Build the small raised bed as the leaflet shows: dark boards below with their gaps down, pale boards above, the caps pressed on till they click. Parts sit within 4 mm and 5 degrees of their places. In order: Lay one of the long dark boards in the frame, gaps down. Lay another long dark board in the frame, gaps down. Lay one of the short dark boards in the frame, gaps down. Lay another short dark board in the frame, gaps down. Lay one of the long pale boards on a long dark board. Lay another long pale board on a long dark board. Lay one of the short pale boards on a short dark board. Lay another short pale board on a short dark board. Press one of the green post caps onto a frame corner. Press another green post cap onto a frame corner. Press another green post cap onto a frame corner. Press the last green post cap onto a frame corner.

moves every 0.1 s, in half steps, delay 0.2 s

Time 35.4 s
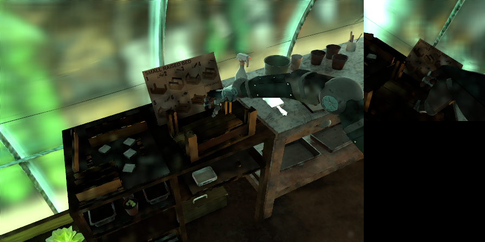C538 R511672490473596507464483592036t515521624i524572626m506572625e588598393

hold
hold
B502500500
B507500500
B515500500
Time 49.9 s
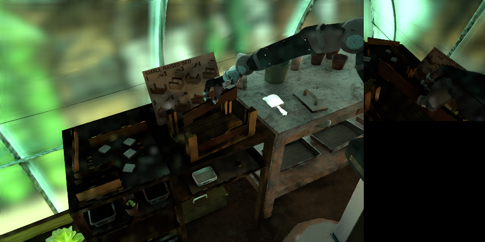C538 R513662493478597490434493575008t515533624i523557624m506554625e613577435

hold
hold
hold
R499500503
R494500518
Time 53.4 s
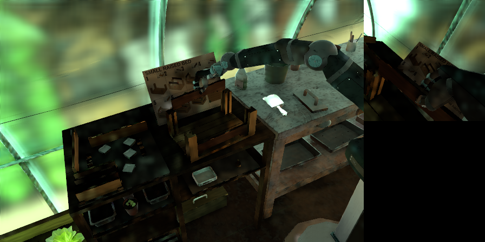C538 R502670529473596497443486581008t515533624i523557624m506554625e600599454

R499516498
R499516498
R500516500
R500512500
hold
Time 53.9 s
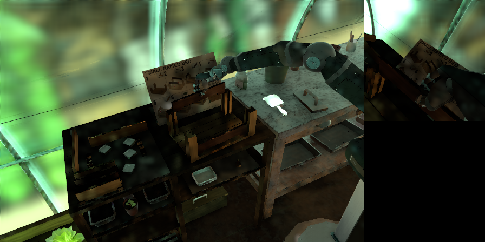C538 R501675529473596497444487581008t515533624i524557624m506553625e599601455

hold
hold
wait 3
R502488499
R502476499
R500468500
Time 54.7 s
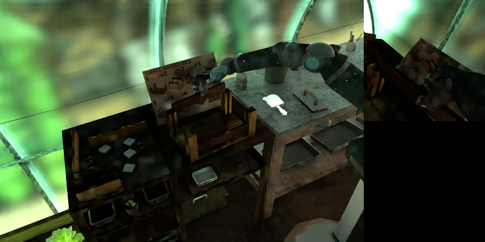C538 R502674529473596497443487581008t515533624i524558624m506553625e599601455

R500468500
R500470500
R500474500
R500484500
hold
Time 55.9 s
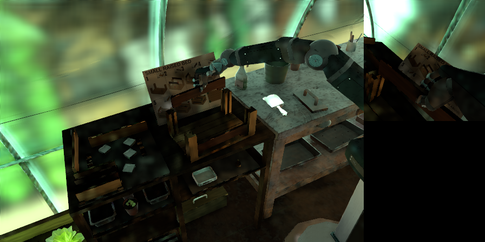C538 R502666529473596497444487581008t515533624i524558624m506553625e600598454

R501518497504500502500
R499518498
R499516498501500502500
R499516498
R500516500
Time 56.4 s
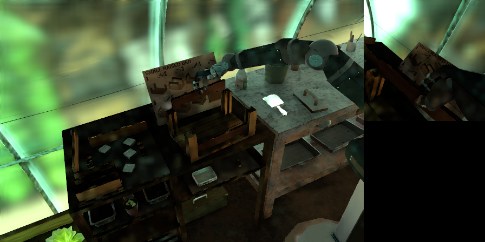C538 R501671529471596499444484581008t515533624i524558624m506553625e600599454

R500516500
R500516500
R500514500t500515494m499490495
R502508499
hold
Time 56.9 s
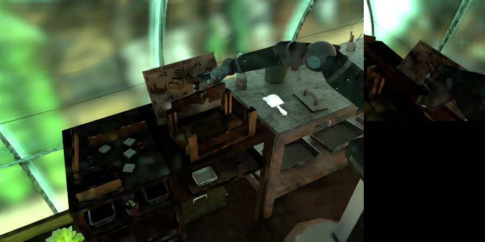C538 R501675529471596499444484581007t515533624i524558624m506554625e599600455

hold
hold
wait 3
R500514500496502498500
R499530503492504498500
R500546504490506499500
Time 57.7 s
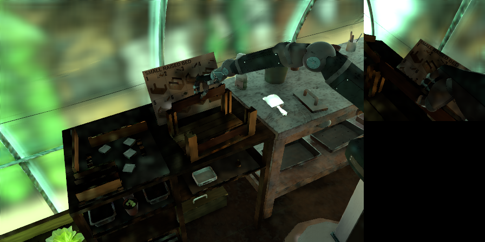C538 R501676529471596499444484581007t515533623i524558624m505554625e599601455

R499554503492506498500
R501564502
R500570500
R502574499
R502572499
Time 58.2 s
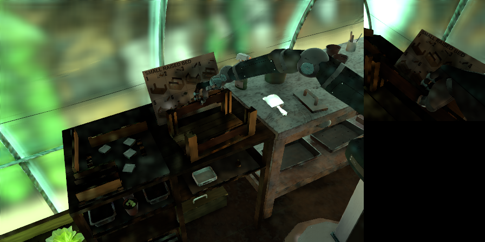C538 R501690530473596494447490584007t515533623i524558624m505554625e596609458

R502560499
R500544500
R500522500
hold
hold
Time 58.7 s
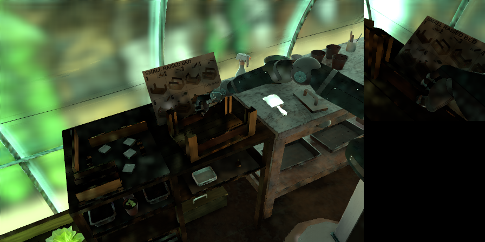C538 R501705529472596494447490584007t515534623i524558624m505554625e593617460

hold
R503500501t500507498i499498499m500494497
Rt500501500i500500501m500499500
Rt500498500i500502500m500502500
Rt500496500i501504500m500504500
Rt500495500i500507500m500511500
Rt500495501i500506501m501511500
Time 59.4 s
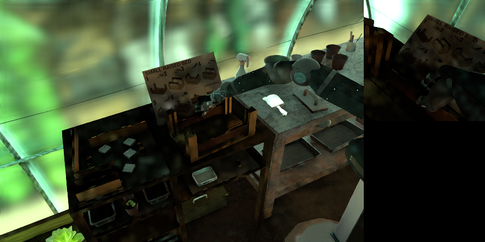C538 R501705529472596494447490584011t515531624i523559624m505556625e593617460

R500498500t500498501m501507500
hold
hold
R499498498i500501501
R499486498
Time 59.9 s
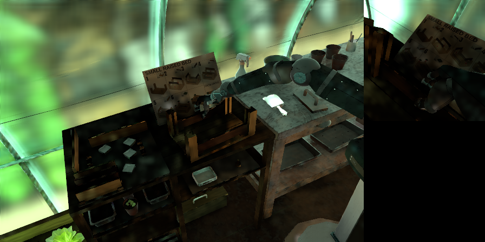C538 R501705530472596494447490584024t515527625i524565625m506566625e593617460

R500466500
R500440500
R500414500
R500396500
R503392501
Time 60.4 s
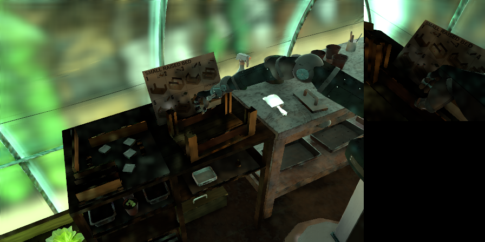C538 R501693529472596494447490584024t515527625i524566626m506566625e595610458

R522410505496508505500
R553442514490520511500
R577468518488528515500
R583484520486530516500
R583494520486532516500
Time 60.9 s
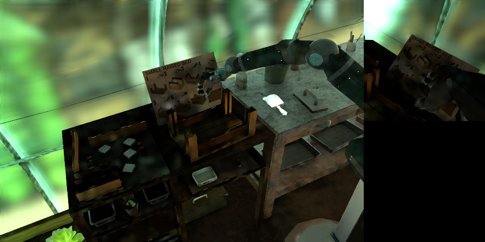C538 R511673532465593493459491591024t515527625i524566626m506566625e604595455

R583498520486532516500
R581498521488530515500
R581500521488530515500
R573500519490526514500
R556500515493520511500
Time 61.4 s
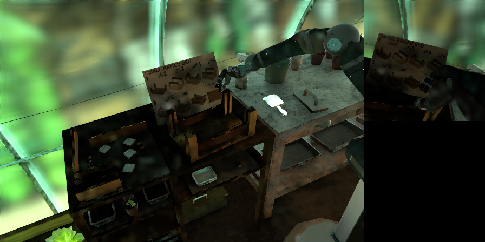C538 R534672538448585495490499599024t515527625i524566626m506566625e615585454

R534500510497512507500
hold
R504500502
hold
hold
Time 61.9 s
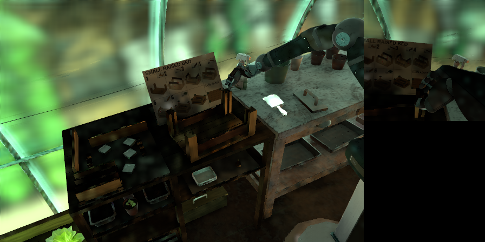C538 R539672539444583498497501600024t515527625i524566626m506566625e619583453

R499500498 B502500500
B507500502
B515500505
B523500507
B531500507
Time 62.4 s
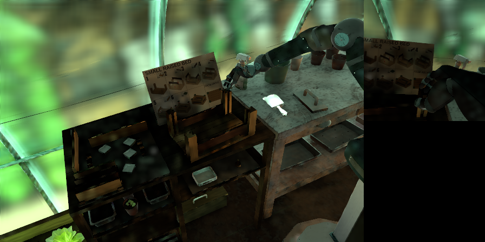C538 R534672536444583496495501600024t515527625i524566626m506566625e615583452

B538500508
B545500511
B551500515
B557500518
B562500521
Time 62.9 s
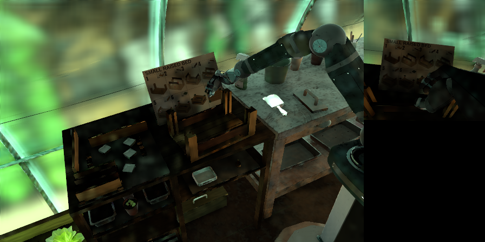C538 R506672523445583493489501599024t515527625i524566626m506566625e592583443

R497500499 B565500524
B568500527
B570500529
B572501530
R499500498 B572501532
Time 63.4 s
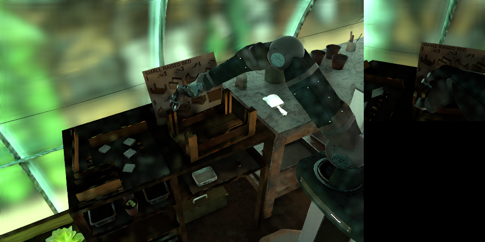C538 R462672498446583488480501598024t515527625i524566626m506566625e555583427

B572501531
B571501531
B568501531
B565501530
B561501528
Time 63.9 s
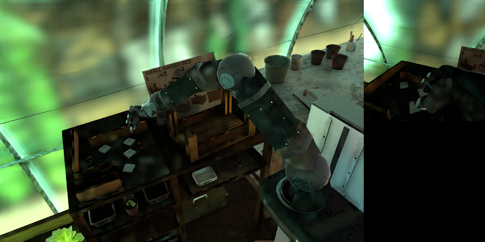C538 R412672461448583481468501595024t515527625i524566626m506566625e517583405

B556501525
B550501522
B545500520
B538500517
R501500502 B531500514
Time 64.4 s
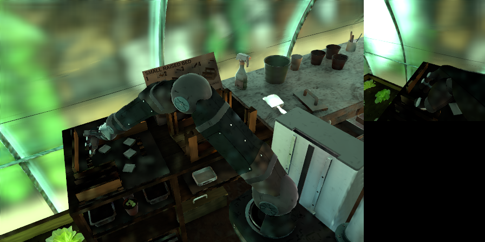C538 R382672434449583477460501592024t515527625i524566626m506566625e490583385

B523500511
R504498502 B515500507
hold
hold
hold
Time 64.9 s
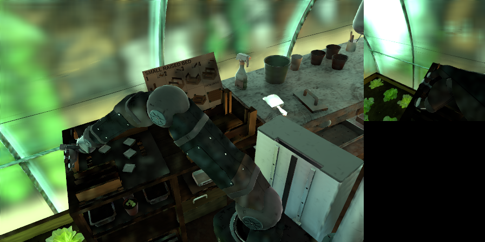C538 R373672424450583476458501591024t515527625i524566626m506566625e480583377

hold
hold
R508514505500502500500t501502500i500498500
R517532508t501507499i500496499m500497499
R526556512500504500500t500504500i500496500m500496500
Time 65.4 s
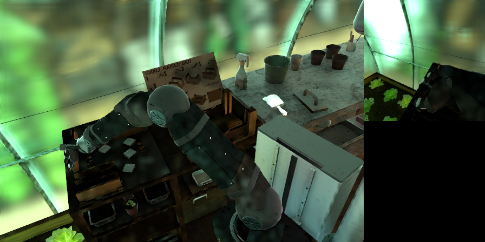C538 R374674425450583476458501591023t515528625i524565626m506566625e480583377

R532572513498506501500t500505498i500497499m500497499
R533578515497506499500t499500500i500499500m500498500
R531576516499506498500t500505499i500497499m500498499
R522562512500504500500t501510498i499495499m500496499
R510544505t500498501i500501501m500501501
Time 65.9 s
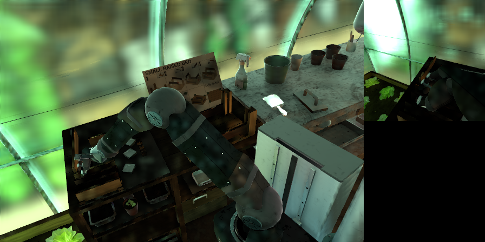C538 R381691428449583477462502593013t515533624i524561625m506562625e477588382

R506522501i500503501m500501501
hold
hold
hold
hold
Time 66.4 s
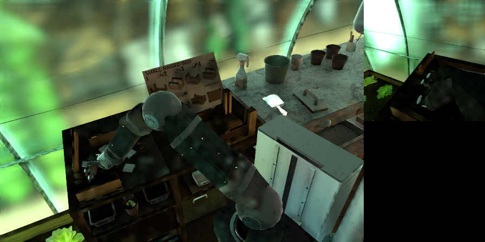C538 R383697429449583478463502593015t515532625i523562626m506562625e475591384

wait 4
R499500498
hold
hold
hold
R500514500
R502526499
R501528497
R502524496
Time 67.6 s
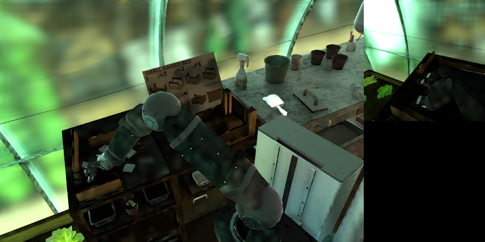C538 R383700429449583478463502593015t515532625i523562626m506562625e474592384

R503518493
R505514492
R503512493
R501510494500500500500
R501508497
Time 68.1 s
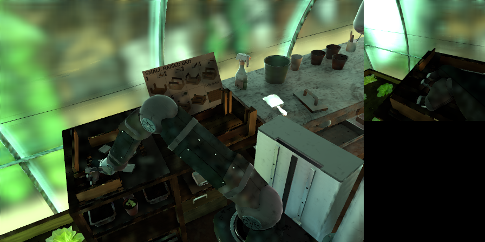C538 R384705427449583477463502593015t515532625i523562626m506562625e472594385

hold
Rm501500500
hold
Rt500506500i500494500
hold
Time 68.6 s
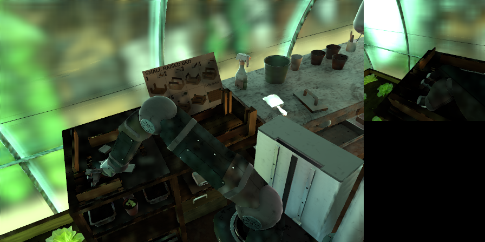C538 R384705427449583477463502593016t515532625i523562626m507563625e472595385

Rt500506500i500496500
Ri500500499m499500500
R499500498t501507498i499494498m499497499
Rt501513495i499490497m499494498
Rt502517493i498488496m500491497
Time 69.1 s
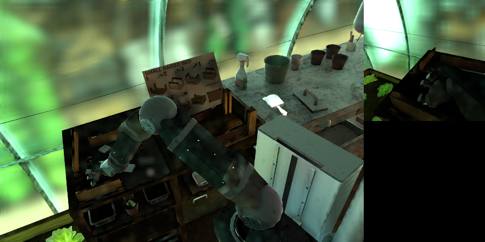C538 R384705427449583477463502593009t515537625i524560626m506562625e472595385

hold
Rt502517493i498488496
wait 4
R500498496
hold
hold
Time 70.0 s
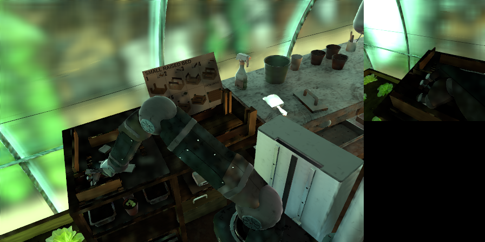C538 R384705427449583477463502593007t515537624i525558626m507560625e472595385

R500478496
R500452496
R500424496
R500408500
R507404519502502499500
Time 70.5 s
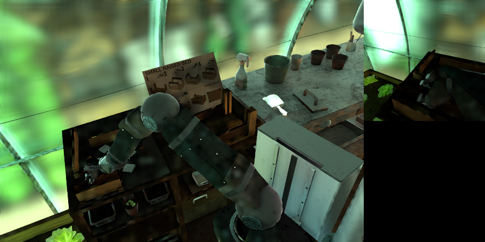C538 R384694427448583477463502593007t515537624i525558626m507561625e476590383

R515410540502506499500
R521418557500510500500
R528426568500512500500
R530432571502512499500
R529438569502512499500
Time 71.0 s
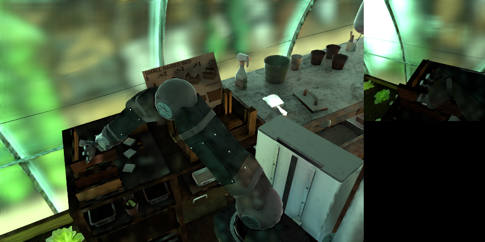C538 R389671440447583482470502595007t514537624i525558626m507561625e487580381

R524448558503510501500t504517494i497489496
R518466541
R509482523500504500500
R504494510500502500500
hold
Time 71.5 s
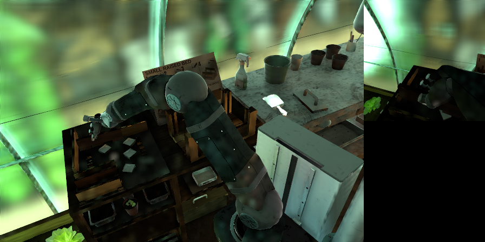C538 R393662451446583486476501597007t515537624i524558626m507561625e491578382

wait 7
R501500502
hold
hold
hold
B501500499
B503500494
B505500485
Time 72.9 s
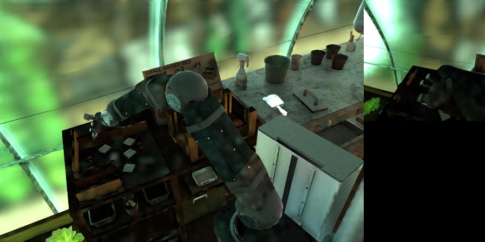C538 R393662452446583486476501597007t515537624i524558626m507561625e491578382

B507500476
B510500469
R501500502 B513500462
Rt504517494m499492496 B516499455
B518499448
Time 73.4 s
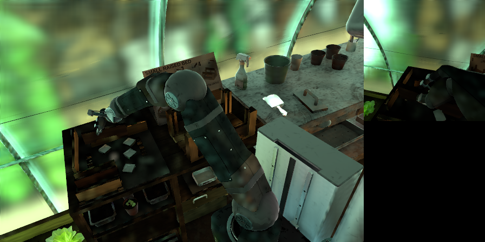C538 R398662461445583490484501599007t515537624i524558626m507561625e490578385

B520499443
B521499438
R501500502 B523499432
B525498427
B526498423
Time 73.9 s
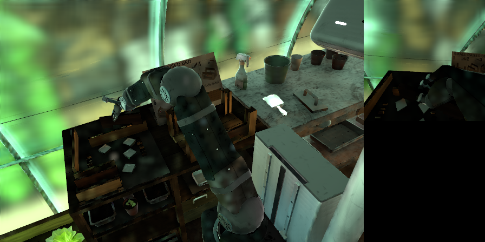C538 R413662484444583502505500600007t515537624i524558626m507560625e487578391

B527498421
B528498419
R503498501 B529498416
B529498416
B529498415
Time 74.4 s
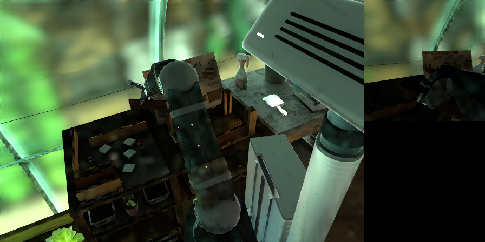C538 R443662510447583518534500594007t515537624i524558626m507560625e486578399

B528497416
B527497418
B527498422
B526498426
R500500500 B525498427
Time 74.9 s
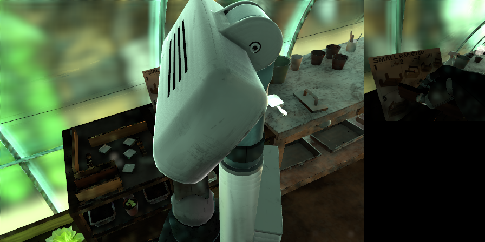C538 R484662528457583535563500577007t515537624i524558626m507560625e488578408

B523498431
B522498437
B520498443
R499500498 B518498449
B515499456
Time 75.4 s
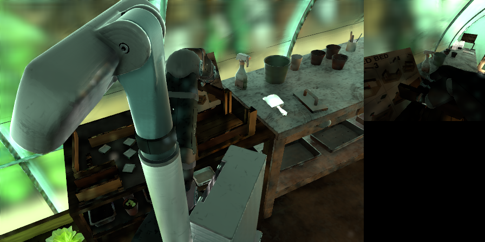C538 R515662532466583544579500561007t515537624i524558626m507560625e491578415

R500498500 B513499462
R500498500 B510499468
B508499476
B505499484
R499498498 B502499491
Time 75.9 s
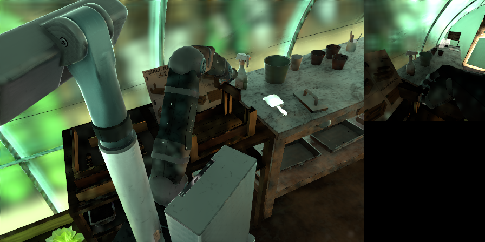C538 R534662531473583549588501548007t515537624i524558626m507560625e493578418

hold
hold
R500500500
hold
hold
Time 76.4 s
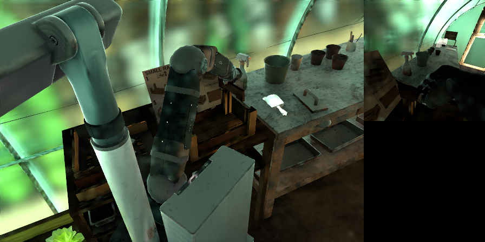C538 R536662530473583549588501547007t515537624i524558626m507560625e493578418

R511498498498504504500 B500500500
R522498498495508508500
R536504497495512510500
R545508496493514511500
R537518496492512510500
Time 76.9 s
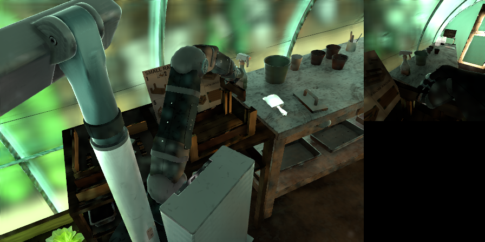C538 R540662530472583548590506542007t515537624i524558626m507560625e495579419

R524524497
R511518498498504501500
hold
hold
hold
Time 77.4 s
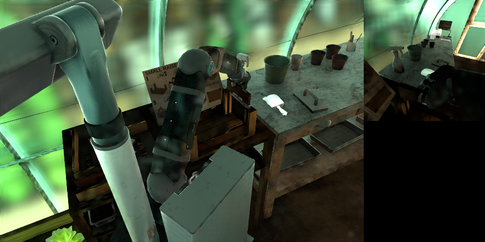C538 R546666529470583547592512536007t515537624i524558626m507560625e498582421

hold
R500500500500500500500
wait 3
R502498499
hold
R502498499t503517494i497488495
hold
hold
R499504498501498497500
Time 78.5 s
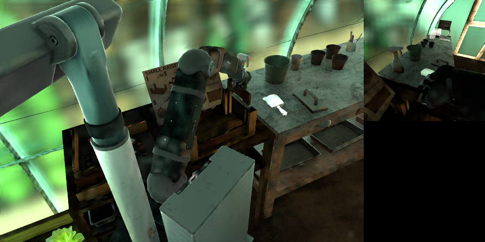C538 R546666529471583547592512536007t515537624i524558626m507560625e498582421

R498508497501496494500
R497512495503496493500
R497514495
R499514498501498497500
R500518500
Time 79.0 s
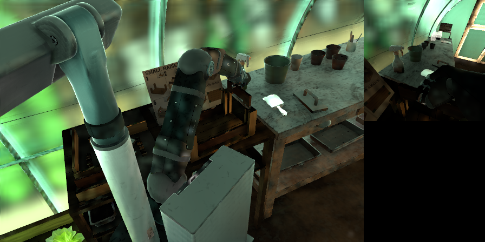C538 R546668529472583548592508539007t515537624i524558626m507560625e498582421

R500518500
R499518498
hold
hold
hold
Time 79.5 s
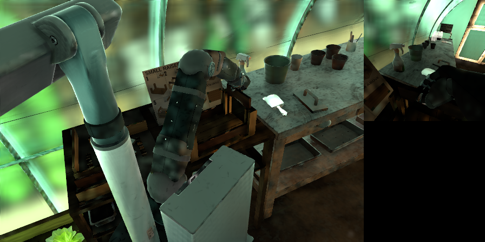C538 R545672529473584548592507540007t516537624i524558626m507560625e499583423

R501500497
hold
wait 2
R501488497
R501474497
R502468499
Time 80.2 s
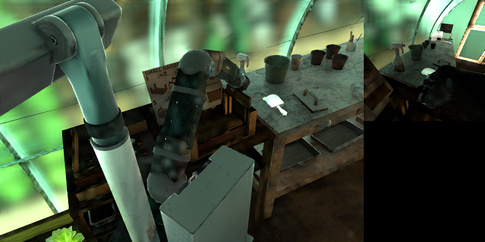C538 R545671529473584548592508539007t515537624i524558626m507560625e498583422

R502472499
R500482500
hold
hold
hold
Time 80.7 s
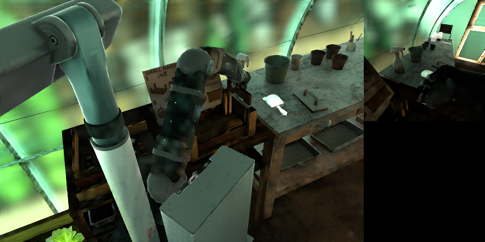C538 R546666529473584548592508539007t515537624i524558626m507560625e497581420

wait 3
R498508501
R498518501502500499500
R498522501
R498520501
R500518500
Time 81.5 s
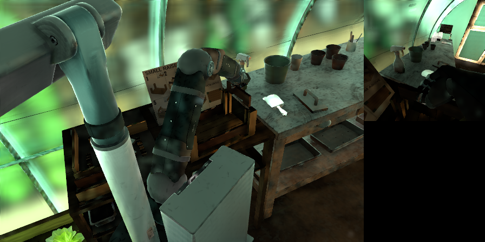C538 R545670529473583548592507540007t515537624i524558626m507560625e498582421

R500518500
R500512500
hold
Rt502517494i498489496
hold
